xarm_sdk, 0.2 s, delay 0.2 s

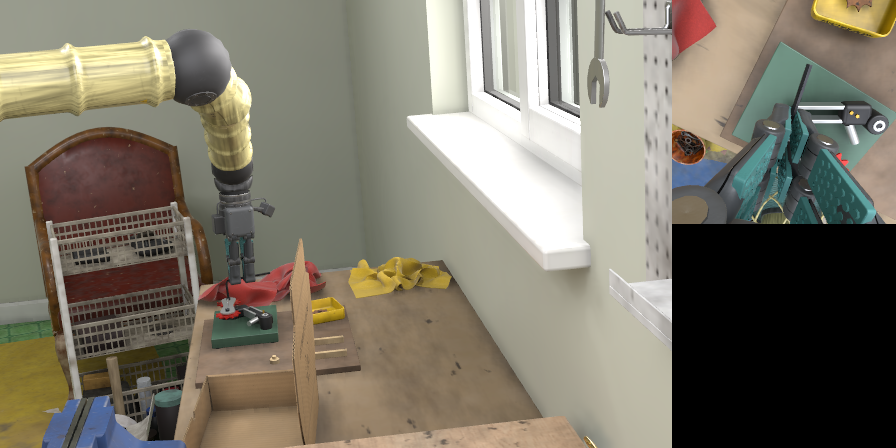R 795 23 120, -3 0 -100, -27 -96 1, 3. Base. Camera -84 -1774 720, 51 82 -25, 83 -54 -9
arm.set_servo_cartesian([795.3, 22.9, 119.6, 179.6, 1.7, -15.7])
arm.set_gripper_position(21)
base.move(0.0, 0.0, 0.0)

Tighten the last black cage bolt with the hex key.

arm.set_servo_cartesian([794.0, 20.2, 115.6, 179.8, 2.0, -19.5])
arm.set_gripper_position(0)
